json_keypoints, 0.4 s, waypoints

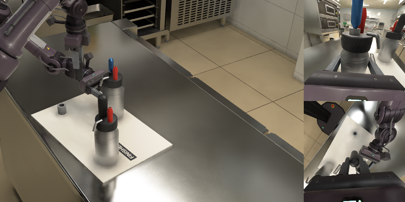R 472 -18 1112, 0 1 -100, 76 65 0, 28. L 573 -84 977, 17 -97 -14, -98 -17 0, 76. Base. Camera -250 -1201 1890, 56 61 -56, 76 -65 4
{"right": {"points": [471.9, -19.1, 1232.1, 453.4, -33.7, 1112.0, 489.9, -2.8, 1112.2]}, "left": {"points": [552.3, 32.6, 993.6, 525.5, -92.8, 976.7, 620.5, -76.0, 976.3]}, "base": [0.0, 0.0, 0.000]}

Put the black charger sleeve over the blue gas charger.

{"right": {"points": [577.2, -68.1, 1318.6, 569.5, -74.6, 1198.6, 584.4, -61.2, 1198.6]}, "left": {"points": [552.4, 32.4, 993.3, 530.5, -92.1, 976.0, 616.2, -76.8, 975.9]}, "base": [-0.1, 0.0, 0.000]}
